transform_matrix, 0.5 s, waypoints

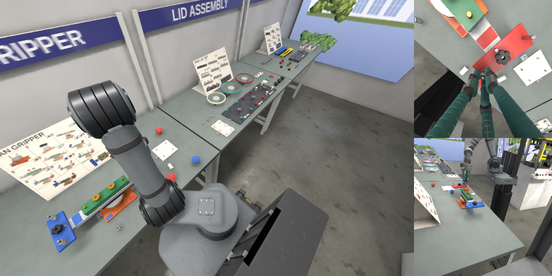R 435 61 130, 0 0 -100, 100 4 0, 15. Base. Camera -7 112 793, 44 -46 -77, -73 -69 0
matrix: -0.044 0.999 0.002 0.435 0.999 0.044 0.003 0.061 0.003 0.002 -1.000 0.130; gripper: 0.015
base: 0.000 0.000 0.000

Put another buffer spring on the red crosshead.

matrix: -0.044 0.999 0.005 0.435 0.999 0.044 0.002 0.061 0.001 0.005 -1.000 0.120; gripper: 0.008
